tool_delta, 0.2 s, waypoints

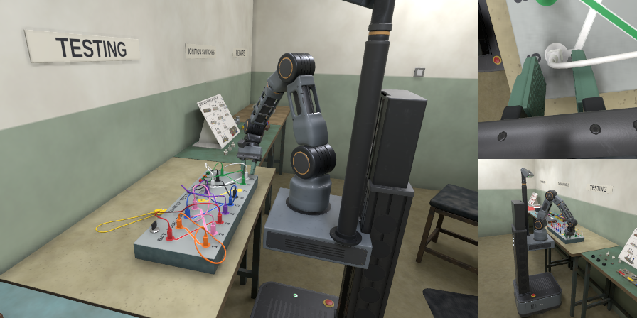R 44 458 1120, -13 87 -48, -97 0 25, 29. Base. Camera 532, 1 34 94, 100 -2 0

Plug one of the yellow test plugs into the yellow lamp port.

R508500478 B500500500
